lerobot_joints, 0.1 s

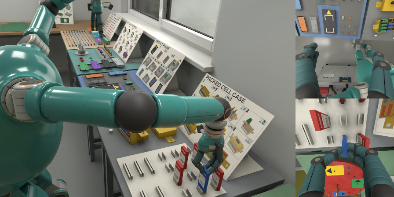R joints 109 78 -102 77 109 -72 19, 560 -410 107, 1 0 -100, 100 -1 1, 6, tips 0 -12 145, 12 11 146, -12 10 146. L joints 141 98 -83 104 -58 115 -48, 370 356 405, 0 -1 -100, 0 -100 1, 126, tips 0 75 145, 12 -74 147, -12 -74 147. Torso joints 433. Base. Camera 114 -907 696, 35 81 -46, 92 -38 5
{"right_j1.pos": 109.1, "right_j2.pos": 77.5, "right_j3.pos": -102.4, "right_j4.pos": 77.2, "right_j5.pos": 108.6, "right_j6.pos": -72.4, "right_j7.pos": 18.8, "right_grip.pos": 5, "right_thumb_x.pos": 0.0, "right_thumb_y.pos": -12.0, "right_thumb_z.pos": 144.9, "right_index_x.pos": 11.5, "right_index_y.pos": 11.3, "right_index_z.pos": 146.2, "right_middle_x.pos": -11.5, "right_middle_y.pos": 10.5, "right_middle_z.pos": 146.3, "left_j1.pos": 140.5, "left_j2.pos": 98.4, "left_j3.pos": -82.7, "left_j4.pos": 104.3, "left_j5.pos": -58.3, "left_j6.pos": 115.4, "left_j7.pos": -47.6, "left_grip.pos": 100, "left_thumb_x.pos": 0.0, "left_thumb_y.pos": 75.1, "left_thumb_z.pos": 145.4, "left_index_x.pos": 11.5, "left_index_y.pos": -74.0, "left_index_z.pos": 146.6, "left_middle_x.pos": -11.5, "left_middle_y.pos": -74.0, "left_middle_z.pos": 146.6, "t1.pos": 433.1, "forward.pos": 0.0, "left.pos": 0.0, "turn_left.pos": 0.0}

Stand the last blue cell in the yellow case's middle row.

{"right_j1.pos": 110.7, "right_j2.pos": 78.2, "right_j3.pos": -101.5, "right_j4.pos": 77.4, "right_j5.pos": 108.7, "right_j6.pos": -74.8, "right_j7.pos": 18.4, "right_grip.pos": 0, "right_thumb_x.pos": 0.0, "right_thumb_y.pos": 12.4, "right_thumb_z.pos": 131.3, "right_index_x.pos": 11.5, "right_index_y.pos": -7.4, "right_index_z.pos": 137.4, "right_middle_x.pos": -11.5, "right_middle_y.pos": -9.4, "right_middle_z.pos": 136.5, "left_j1.pos": 140.5, "left_j2.pos": 98.5, "left_j3.pos": -82.7, "left_j4.pos": 104.3, "left_j5.pos": -58.3, "left_j6.pos": 115.4, "left_j7.pos": -47.6, "left_grip.pos": 100, "left_thumb_x.pos": 0.0, "left_thumb_y.pos": 75.1, "left_thumb_z.pos": 145.4, "left_index_x.pos": 11.5, "left_index_y.pos": -74.0, "left_index_z.pos": 146.6, "left_middle_x.pos": -11.5, "left_middle_y.pos": -74.0, "left_middle_z.pos": 146.6, "t1.pos": 433.1, "forward.pos": 0.0, "left.pos": 0.0, "turn_left.pos": 0.0}
